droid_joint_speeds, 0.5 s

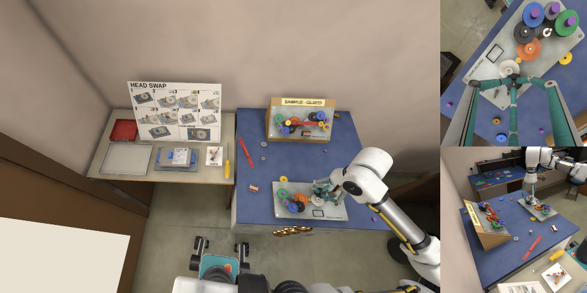R joints 117 82 -85 130 107 -106 32, 444 -385 52, 0 0 -100, 95 31 0, 14, tips 0 -12 199, 11 7 199, -13 7 199. Torso joints 222. Base. Camera 187 -1 830, 47 7 -88, 13 -99 -1

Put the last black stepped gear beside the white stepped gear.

[0.00, 0.00, 0.00, 0.00, 0.00, 0.00, 0.00, 0.85, 0.000, -0.016, 0.001, 0.015, 0.010, 0.001, -0.016, 0.010, 0.001, 0.000, 0.000, 0.000, 0.000]
